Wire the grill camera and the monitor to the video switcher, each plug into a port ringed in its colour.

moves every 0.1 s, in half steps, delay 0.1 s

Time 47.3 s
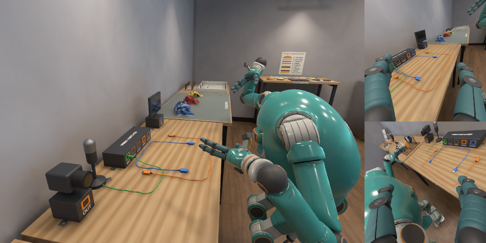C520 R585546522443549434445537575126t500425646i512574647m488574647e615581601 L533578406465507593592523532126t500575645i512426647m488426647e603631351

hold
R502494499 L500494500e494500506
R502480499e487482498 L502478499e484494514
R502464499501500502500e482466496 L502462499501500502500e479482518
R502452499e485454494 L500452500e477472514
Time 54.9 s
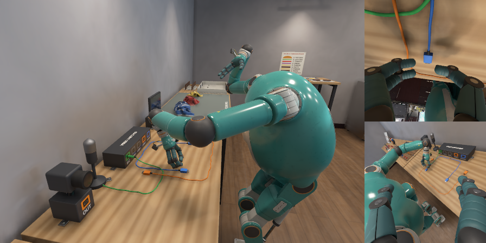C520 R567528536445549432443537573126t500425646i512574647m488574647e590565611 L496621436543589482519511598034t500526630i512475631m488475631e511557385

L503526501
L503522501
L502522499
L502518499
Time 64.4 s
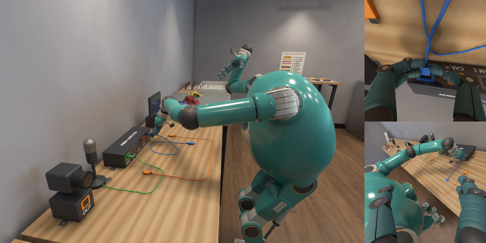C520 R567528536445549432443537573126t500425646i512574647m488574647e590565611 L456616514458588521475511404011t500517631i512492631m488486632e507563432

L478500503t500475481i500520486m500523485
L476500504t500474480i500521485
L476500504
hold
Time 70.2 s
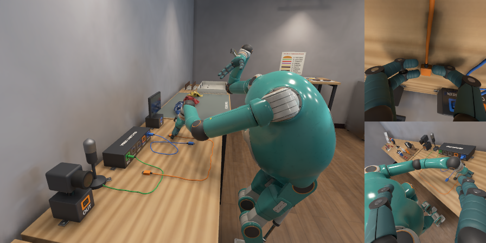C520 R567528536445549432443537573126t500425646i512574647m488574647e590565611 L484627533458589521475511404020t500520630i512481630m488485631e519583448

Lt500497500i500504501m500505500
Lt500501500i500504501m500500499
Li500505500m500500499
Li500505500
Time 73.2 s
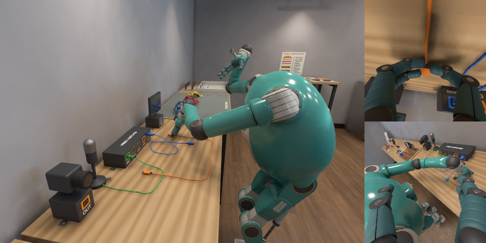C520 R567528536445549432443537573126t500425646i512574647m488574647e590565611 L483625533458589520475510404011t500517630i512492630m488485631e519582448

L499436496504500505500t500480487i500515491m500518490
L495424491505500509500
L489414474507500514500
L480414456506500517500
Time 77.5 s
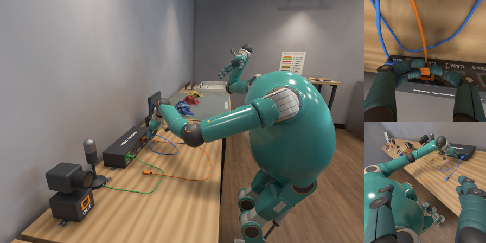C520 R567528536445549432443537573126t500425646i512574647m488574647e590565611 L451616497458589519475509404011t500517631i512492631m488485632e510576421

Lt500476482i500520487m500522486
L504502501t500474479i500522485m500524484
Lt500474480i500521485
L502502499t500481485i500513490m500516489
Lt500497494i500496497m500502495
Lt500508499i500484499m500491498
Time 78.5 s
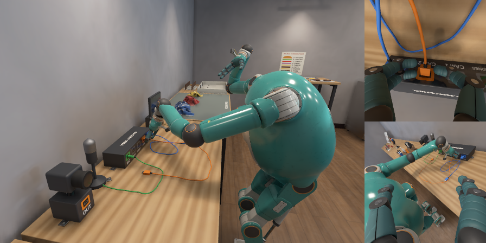C520 R567528536445549432443537573126t500425646i512574647m488574647e590565611 L451616497458589519475509404033t500526630i512476630m488476630e510576420

Lt500499499m500501500
Lt500499500
L508492497
L518480492
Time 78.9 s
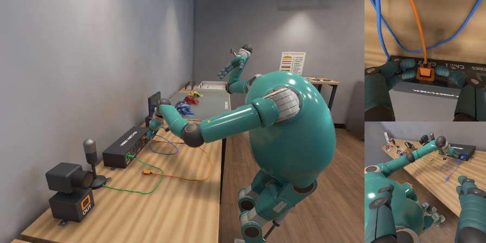C520 R567528536445549432443537573126t500425646i512574647m488574647e590565611 L451616497458589519475509404035t500527629i512475630m488475630e510576421

L531466479504500505500
L540458463505500509500
L543454434505500515500
L540458408507498519500e519500385
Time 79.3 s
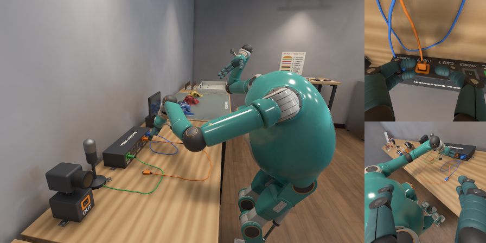C520 R567528536445549432443537573126t500425646i512574647m488574647e590565611 L459608491454586522474511404034t500526629i512475630m488475630e510577412

L533470389507498519500
L522482380506500517500
L511498378504500511500
L504508378503498508500
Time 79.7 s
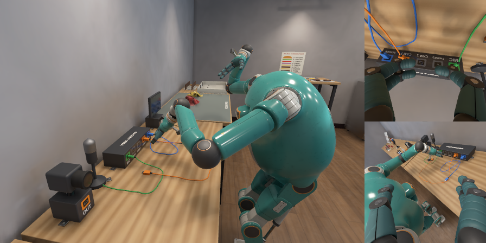C520 R567528536445549432443537573126t500425646i512574647m488574647e590565611 L465602466443578526473512404034t500526630i512475630m488475630e517577386

L499520380499498504500e569474394
L496532385e569466406
L494542405497500499500e559474431
L494548428496500495500
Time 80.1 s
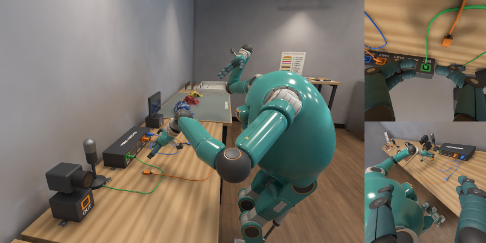C520 R567528536445549432443537573126t500425646i512574647m488574647e590565611 L465608441441576525474511404034t500526630i512475630m488475630e532572362

L496544457
L497538480499498496500
L499524492
L499510498
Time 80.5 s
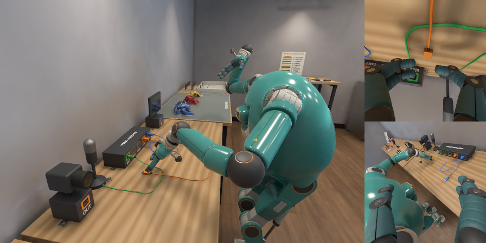C520 R567528536445549432443537573126t500425646i512574647m488574647e590565611 L464617432443579524475511404034t500526630i512475630m488475630e539572356

hold
hold
L497512503497502492500
L493526505496504482500
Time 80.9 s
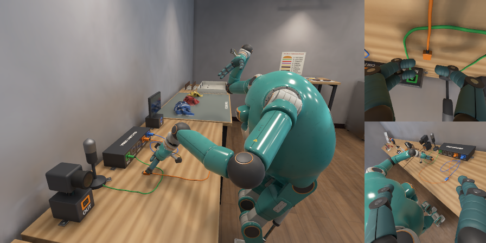C520 R567528536445549432443537573126t500425646i512574647m488574647e590565611 L464618432443579524475511404034t500526630i512475630m488475630e539572356

L494532506495504479500
L495532504493502479500
L495528504495502485500
L496520501499500492500
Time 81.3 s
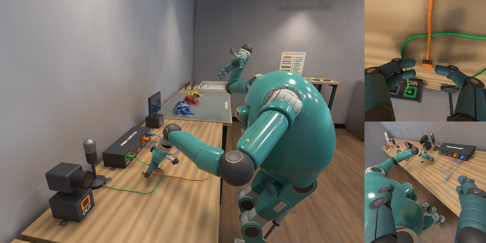C520 R567528536445549432443537573126t500425646i512574647m488574647e590565611 L463625433456587521474510404034t500526630i512475630m488475630e534574361

L498514501499500496500
L498510501
hold
L499504498
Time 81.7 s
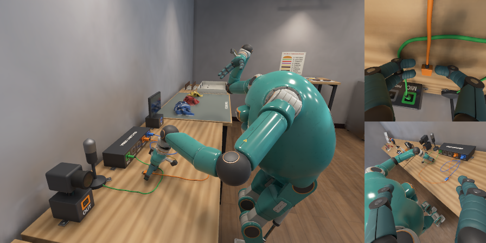C520 R567528536445549432443537573126t500425646i512574647m488574647e590565611 L462627433459589520474510404034t500526629i512475630m488475630e533575363

Lt500497500i500503501m500504500
Lt500496500i500504500
Lt500496500m500505500
Lt500497500i500504500m500505500
Lt500497500i500504501
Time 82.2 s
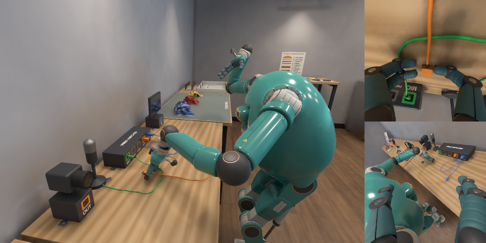C520 R567528536445549432443537573126t500425646i512574647m488574647e590565611 L462627433459589521474510404028t500523629i512477630m488479630e533575363

Li500504501m500504500
Lt500497500i500504501m500504500
Lt500497500i500504501m500504501
Lt500496500i500504501m500504501
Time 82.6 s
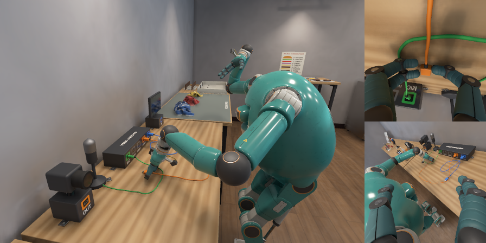C520 R567528536445549432443537573126t500425646i512574647m488574647e590565611 L462627433459589521474510404021t500520630i512480630m488484630e533575363

Lt500501500i500504501m500500501
Li500504501m500499500
Li500505500
Lm500500499
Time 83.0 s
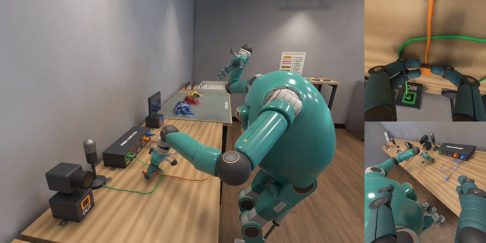C520 R567528536445549432443537573126t500425646i512574647m488574647e590565611 L462627433459589521474510404018t500519630i512484630m488485631e533575363

Li500504501
Li500504501
Li500504501
Li500504501
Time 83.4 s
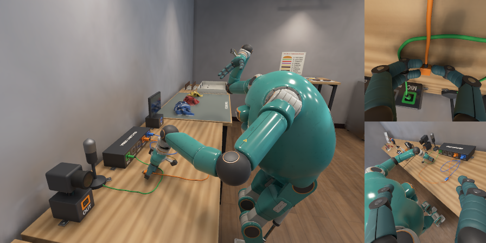C520 R567528536445549432443537573126t500425646i512574647m488574647e590565611 L462627433459589521474510404017t500520630i512488630m488485631e533575363

Li500504501
Li500504501
Li500504501
Li500504501
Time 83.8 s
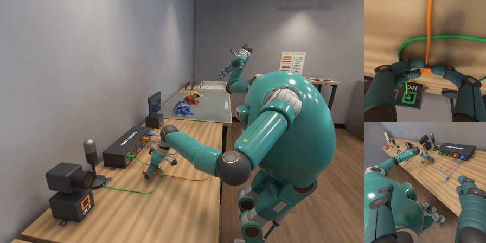C520 R567528536445549432443537573126t500425646i512574647m488574647e590565611 L462627433459589521474510404015t500520630i512491630m488485630e533575363

Lt500489495i500505497m500507497
Lt500480488i500512492m500514492
Lt500474483i500517488m500520488
hold
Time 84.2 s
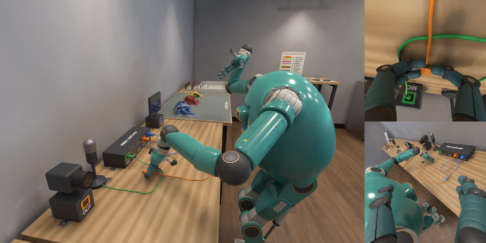C520 R567528536445549432443537573126t500425646i512574647m488574647e590565611 L462627433459589520474510404012t500518629i512493629m488485630e533575363

hold
Lt500476482i500519488m500521488
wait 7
L501504497
L499494498
L499480496t500475481m500522487
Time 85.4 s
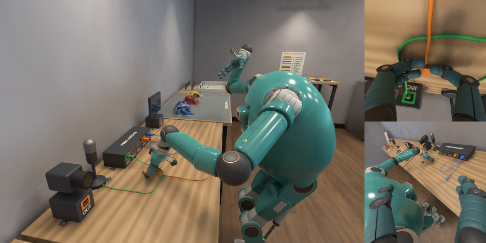C520 R567528536445549432443537573126t500425646i512574647m488574647e590565611 L462627433458589520474510404011t500517630i512493630m488485631e533575363

L497458497t500476482i500519488m500521488e494474494
L497442499t500479486i500516491m500518490e491466493
L499422503501500502500t500480487i500515492m500517491e489462493
L500404506502500506500i500515491
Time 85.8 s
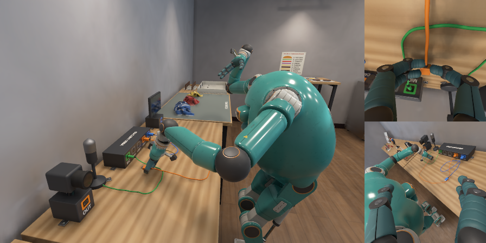C520 R567528536445549432443537573126t500425646i512574647m488574647e590565611 L462619433459589520474510404011t500517630i512492630m488485631e532570362

L503386514502500512500
L505374521504500518500
L512370528505500521500
L516372533505500526500t500479485i500517489m500518489
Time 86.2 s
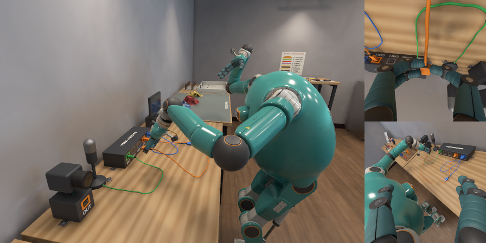C520 R567528536445549432443537573126t500425646i512574647m488574647e590565611 L463591436449583522473510404011t500517631i512492631m488485632e529559361

L517374536506500530500t500477483i500518488m500520488e484458510
L520376540506500530500t500475481i500520486m500522486e480460515
L523378543507500532500t500474480i500521486m500523486e475464526
L524378545507500532500e471464531
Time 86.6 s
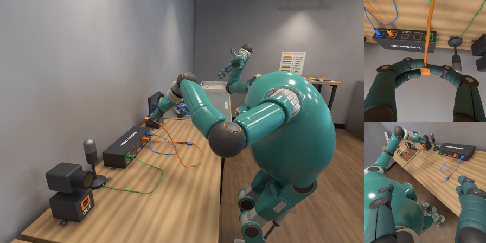C520 R567528536445549432443537573126t500425646i512574647m488574647e590565611 L467562445432568526471507404011t500517631i512492631m488485632e524550364

L526380546507500532500
L528380543506500530500
L529378541505500528500
L529376534505500526500
